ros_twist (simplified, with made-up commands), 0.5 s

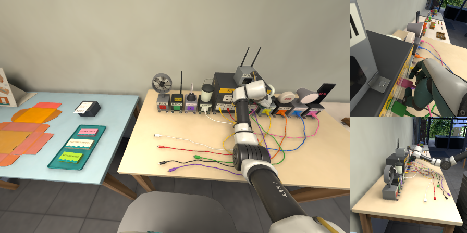R 670 -433 111, 46 -2 -89, 2 -100 3, 12, tips 14 28 106, 17 66 109, 7 45 63, -10 43 56, -22 42 51. Base. Camera 95 1 582, 67 6 -74, 8 -100 -1

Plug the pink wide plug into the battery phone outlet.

twist: {linear: {x: -0.060, y: 0.000, z: 0.060}, angular: {x: 0.00, y: 0.00, z: 0.00}}
gripper: {position: 0.016}
thumb: {thumb_x: 0.000, thumb_y: 0.000, thumb_z: 0.000}
index: {index_x: 0.000, index_y: 0.000, index_z: 0.000}
middle: {middle_x: 0.000, middle_y: -0.001, middle_z: 0.003}
ring: {ring_x: 0.000, ring_y: -0.002, ring_z: 0.002}
little: {little_x: 0.000, little_y: 0.000, little_z: 0.000}
cmd_vel: {linear: {x: 0.000, y: 0.000}, angular: {z: 0.002}}
